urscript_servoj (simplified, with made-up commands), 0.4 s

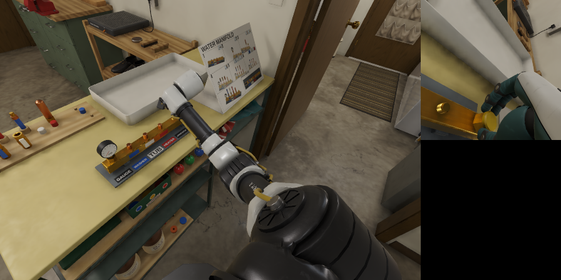R joints 32 32 81 8 -70 3, 574 -532 86, 2 -32 -95, 97 -24 10, 22, tips 14 27 124, 24 61 125, 6 65 126, -10 43 56, -22 42 51. Torso joints 305. Base. Head -50 44. Camera 76 -67 605, 41 -55 -72, -76 -64 5
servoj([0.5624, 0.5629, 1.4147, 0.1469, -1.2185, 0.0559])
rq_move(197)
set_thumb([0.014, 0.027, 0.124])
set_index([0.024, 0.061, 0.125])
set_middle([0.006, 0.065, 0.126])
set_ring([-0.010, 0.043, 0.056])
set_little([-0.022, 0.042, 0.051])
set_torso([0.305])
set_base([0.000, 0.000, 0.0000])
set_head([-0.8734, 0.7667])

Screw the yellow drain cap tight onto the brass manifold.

servoj([0.6643, 0.4451, 1.2714, -0.1729, -1.3075, 0.3305])
rq_move(237)
set_thumb([0.017, 0.042, 0.121])
set_index([0.023, 0.057, 0.124])
set_middle([0.006, 0.057, 0.123])
set_ring([-0.010, 0.042, 0.056])
set_little([-0.021, 0.041, 0.052])
set_base([0.000, 0.000, -0.0001])
set_head([-0.8716, 0.7668])
